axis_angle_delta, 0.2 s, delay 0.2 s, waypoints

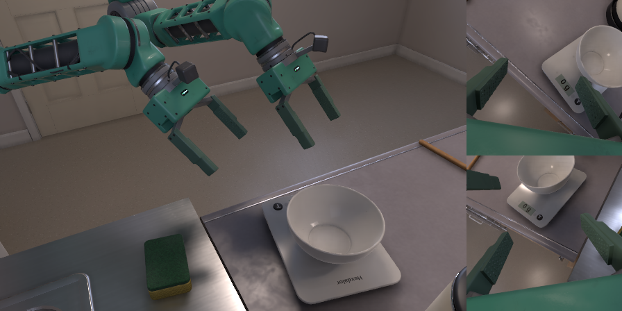R 401 248 139, 58 48 -65, 64 -77 0, 104. L 416 434 137, 57 33 -75, 50 -86 0, 103. Camera 871 65 510, -73 31 -61, 41 91 -3

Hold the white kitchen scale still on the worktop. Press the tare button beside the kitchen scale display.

done
